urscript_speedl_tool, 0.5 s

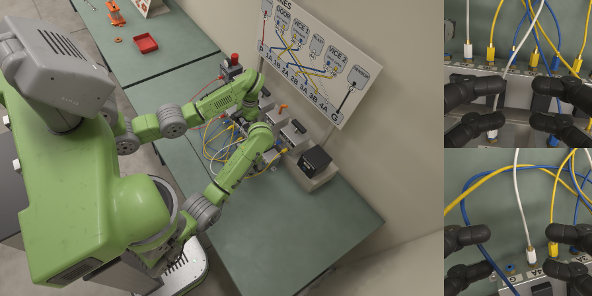R 118 934 532, -8 98 19, -39 -20 90, 44, tips 19 -30 131, 18 31 130, -18 30 131, -18 -31 131. L 120 879 671, 3 100 1, -62 1 79, 21, tips 19 18 131, 18 -19 131, -18 -19 131, -18 19 131. Base. Camera 1049, 2 84 54, 100 -2 0

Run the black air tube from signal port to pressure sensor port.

speedl(in_tool([0.094, -0.075, -0.074, 0.35, -0.05, 0.41]), a=5) # right
rq_move(166) # right
set_thumb([0.000, 0.000, 0.000]) # right
set_index([0.000, 0.000, 0.000]) # right
set_middle([0.000, 0.000, 0.000]) # right
set_ring([0.000, -0.002, -0.001]) # right
speedl(in_tool([0.123, 0.112, -0.015, -0.01, 0.03, -0.48]), a=5) # left
rq_move(213) # left
set_thumb([0.000, 0.000, 0.000]) # left
set_index([0.000, 0.000, 0.000]) # left
set_middle([0.000, 0.000, 0.000]) # left
set_ring([0.000, 0.000, 0.000]) # left
set_base([0.000, 0.000, 0.000])
